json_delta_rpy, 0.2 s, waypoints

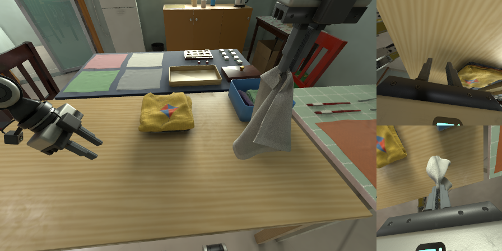R 390 -234 1105, 2 0 -100, -10 -99 0, 7. L 391 226 891, -1 -44 -90, 100 -2 0, 35. Base. Head -6 46. Camera 120 -8 1233, 69 -7 -72, -10 -99 0

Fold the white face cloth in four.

{"right": {"position": {"x": -1.7, "y": 25.8, "z": 15.5}, "rotation": {"roll": 0.3, "pitch": -0.3, "yaw": 0.7}, "grip": 0.05}, "left": {"position": {"x": -1.3, "y": -2.8, "z": 1.9}, "rotation": {"roll": -3.5, "pitch": 0.4, "yaw": 0.0}}, "base": {"forward": -0.1, "left": 0.0, "turn_left": 0.0}}
